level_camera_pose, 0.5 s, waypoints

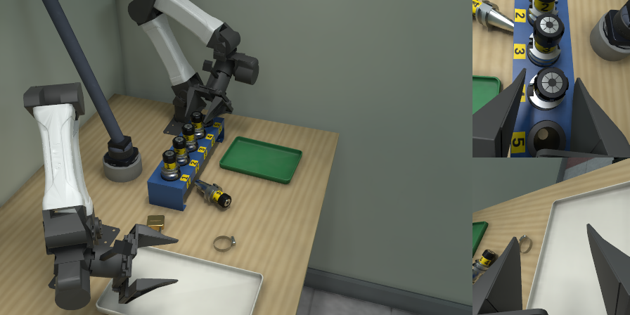R -104 727 651, 91 35 21, 6 40 -92, 75. L -89 721 1149, -34 65 -68, -89 0 45, 54. Camera 851, 1 60 80, 100 -2 0
R474682413591535521506540408075 L478680537466565432411500545054

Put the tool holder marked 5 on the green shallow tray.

L478681537466565432411500545052
